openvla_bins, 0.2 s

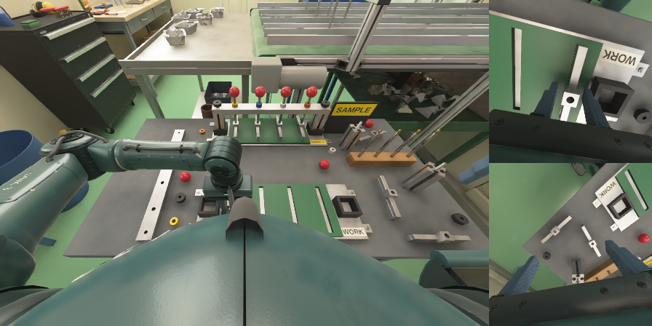R 461 47 279, 0 62 79, -88 -38 30, 110. L -37 117 464, 0 62 79, -100 0 0, 41. Base. Head 0 52. Camera 477, 0 -62 -78

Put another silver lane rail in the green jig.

126 130 148 128 122 121 162 126 117 112 128 128 128 94 128 128 128 128 128
